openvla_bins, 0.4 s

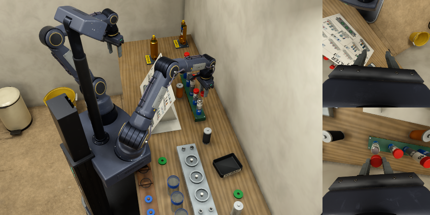R 244 -85 1746, 2 68 73, -43 -65 62, 34. L -256 -304 1694, 2 69 73, -83 -39 39, 56. Base. Camera 1416, -2 -68 -73

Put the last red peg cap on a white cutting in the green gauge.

126 130 128 128 128 128 0 128 128 128 128 128 128 130 128 128 128
